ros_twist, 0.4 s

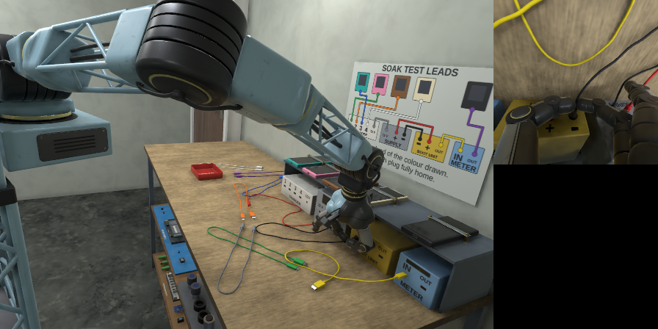R 613 -545 33, 32 7 -95, 27 95 16, 0, tips 0 -13 157, 30 95 176, 0 10 160, -30 98 175. Base. Camera -139 -821 489, 71 63 -32, 68 -73 7

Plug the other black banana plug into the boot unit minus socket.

twist: {linear: {x: -0.013, y: 0.002, z: -0.001}, angular: {x: 0.00, y: 0.00, z: 0.00}}
gripper: {position: 0.008}
thumb: {thumb_x: 0.000, thumb_y: -0.033, thumb_z: 0.010}
index: {index_x: 0.000, index_y: 0.057, index_z: -0.033}
middle: {middle_x: 0.000, middle_y: 0.045, middle_z: 0.015}
ring: {ring_x: 0.000, ring_y: 0.042, ring_z: -0.025}
cmd_vel: {linear: {x: 0.001, y: 0.000}, angular: {z: 0.002}}
